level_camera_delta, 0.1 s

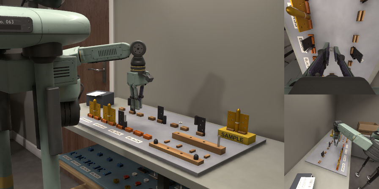R -14 317 1281, 1 100 1, 73 -1 68, 13. Base. Camera 425, 0 21 98, 100 -2 0

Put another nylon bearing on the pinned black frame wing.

R474492463499500500487 B500500500
